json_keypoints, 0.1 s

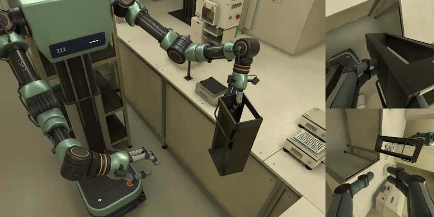R 685 1 342, 19 84 -50, -11 53 84, 28, tips 0 -22 145, 12 24 146, -12 24 146. L 638 403 362, 20 -27 -94, 87 -39 29, 0, tips 0 7 145, 12 -11 147, -12 -8 146. Camera 1095 -219 1008, -62 41 -67, 55 84 0
{"right": {"points": [661.6, -100.1, 402.0, 687.4, -11.6, 321.5, 682.3, 13.9, 362.3], "thumb": [0.0, -21.7, 144.6], "index": [11.5, 23.8, 146.0], "middle": [-11.5, 23.8, 146.0]}, "left": {"points": [613.9, 434.5, 475.2, 646.6, 398.7, 365.0, 629.1, 406.5, 359.1], "thumb": [0.0, 6.7, 144.7], "index": [11.5, -11.3, 146.6], "middle": [-11.5, -8.3, 146.0]}}

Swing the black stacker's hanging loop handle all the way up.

{"right": {"points": [656.9, -90.1, 398.2, 684.8, 6.5, 327.4, 680.9, 28.4, 375.7], "thumb": [0.0, -25.8, 145.5], "index": [11.5, 24.6, 147.2], "middle": [-11.5, 24.6, 147.2]}, "left": {"points": [621.7, 380.1, 485.8, 656.1, 342.8, 376.6, 638.7, 350.5, 370.4], "thumb": [0.0, -14.8, 131.7], "index": [11.5, 10.8, 136.1], "middle": [-11.5, 8.2, 137.9]}}
